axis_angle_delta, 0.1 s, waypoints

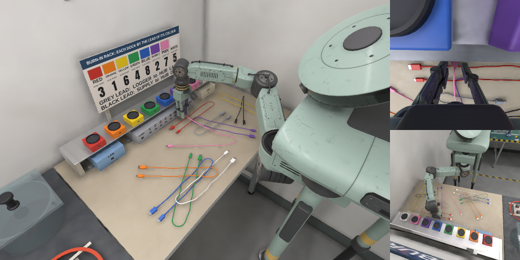R 763 -114 889, 1 0 -100, 2 -100 0, 30. Base. Camera 123 525 1582, 49 -56 -67, -76 -66 -1

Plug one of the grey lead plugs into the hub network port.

position: -0.1 0.0 1.6; rotation: 0.05 0.98 0.20 0.3; gripper: 3.4
base: 0.0 0.0 0.0
